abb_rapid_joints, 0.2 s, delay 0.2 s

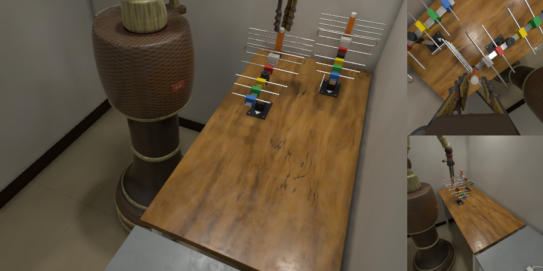R joints -57 24 13 106 -1 37 72, 327 449 293, -1 -2 -100, -25 -97 2, 34. Torso joints 375. Base. Camera 1010 -637 851, -53 51 -68, 69 72 0
MoveAbsJ [-56.8,23.9,13.5,106.5,-0.7,37.0,71.8], vmax, fine, tool0;
g_MoveTo 33.6;
Set_torso [375.1];
Set_base [0.0,0.0,0.0];

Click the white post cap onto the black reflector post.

MoveAbsJ [-56.8,16.5,11.0,109.1,-0.6,44.2,71.8], vmax, fine, tool0;
Set_base [0.0,0.1,0.0];
